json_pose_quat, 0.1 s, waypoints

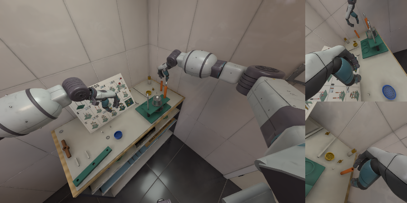R 866 -329 1027, 8 -23 -97, 93 37 -1, 40, tips 21 28 153, 34 89 154, 9 88 154. L 612 118 1032, -1 2 -100, -72 69 2, 25, tips 22 -35 153, 34 -80 155, 9 -80 155. Base. Head -15 46. Camera 120 -21 1540, 67 -18 -72, -26 -97 0
{"right": {"position": [0.866, -0.329, 1.027], "rotation": [0.096, 0.555, 0.823, -0.073], "gripper": 0.040, "thumb": [0.021, 0.028, 0.153], "index": [0.034, 0.089, 0.154], "middle": [0.009, 0.088, 0.154]}, "left": {"position": [0.612, 0.118, 1.032], "rotation": [0.000, 0.392, -0.920, -0.009], "gripper": 0.025, "thumb": [0.022, -0.035, 0.153], "index": [0.034, -0.080, 0.155], "middle": [0.009, -0.080, 0.155]}, "base": [0.000, 0.000, 0.000], "head": [-0.261, 0.798]}

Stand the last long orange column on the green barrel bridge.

{"right": {"position": [0.912, -0.333, 1.001], "rotation": [0.104, 0.578, 0.806, -0.077], "gripper": 0.041, "index": [0.033, 0.088, 0.154]}, "left": {"position": [0.613, 0.117, 1.032], "rotation": [0.001, 0.393, -0.920, -0.009], "thumb": [0.022, -0.036, 0.153], "middle": [0.009, -0.081, 0.155]}, "base": [0.000, -0.001, 0.000], "head": [-0.256, 0.799]}
